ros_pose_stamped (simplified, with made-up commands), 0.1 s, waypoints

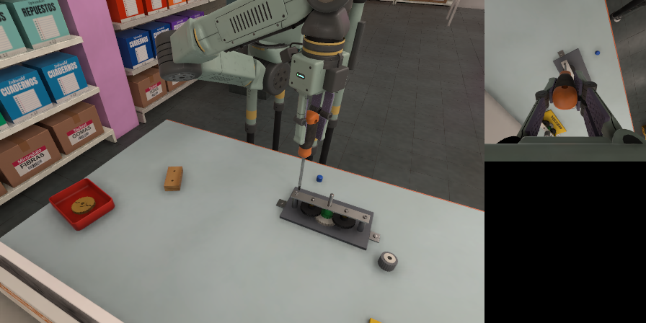R 549 278 222, 0 -1 -100, -95 32 0, 30. Base. Camera 1002 440 520, -64 -45 -63, -57 82 0
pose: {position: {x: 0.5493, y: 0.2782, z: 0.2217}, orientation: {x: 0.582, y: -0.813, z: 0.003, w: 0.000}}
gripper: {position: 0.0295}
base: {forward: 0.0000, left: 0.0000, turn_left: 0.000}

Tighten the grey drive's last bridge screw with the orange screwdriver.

pose: {position: {x: 0.5519, y: 0.2747, z: 0.2126}, orientation: {x: 0.579, y: -0.816, z: 0.003, w: 0.000}}
gripper: {position: 0.0000}
base: {forward: 0.0002, left: -0.0002, turn_left: 0.000}
